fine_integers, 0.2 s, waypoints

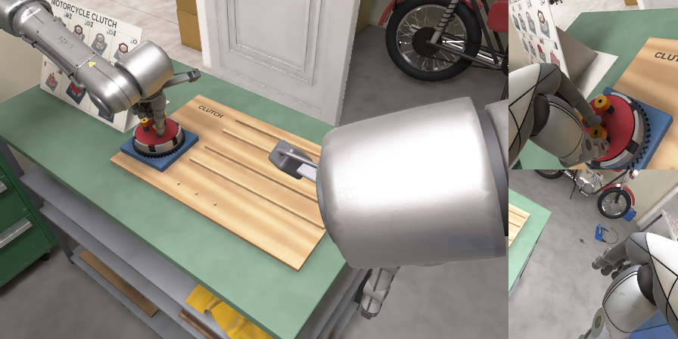R 535 -318 304, 0 0 -100, 100 0 0, 104, tips 9 -10 133, 25 112 135, 7 113 135, -11 113 131. L 570 302 93, 0 0 -100, -19 -98 0, 8, tips 16 -33 134, 17 -66 136, 7 -47 80, -11 -44 71. Camera 283 -392 659, 45 55 -71, 76 -65 -2
53518,-31830,30352,-22207,-22211,-23,10370,876,-997,13307,2490,11225,13492,653,11268,13534,-1139,11308,13135,56992,30159,9322,31233,-3048,82,753,1557,-3253,13439,1702,-6600,13553,688,-4653,8022,-1070,-4362,7082

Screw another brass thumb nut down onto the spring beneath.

53503,-31745,30387,-22212,-22208,27,10370,877,-993,13308,2491,11221,13493,655,11266,13535,-1140,11305,13136,57015,30240,9288,31245,-3099,-15,590,1602,-3627,13339,1759,-6229,13461,682,-4659,8041,-1068,-4375,7021
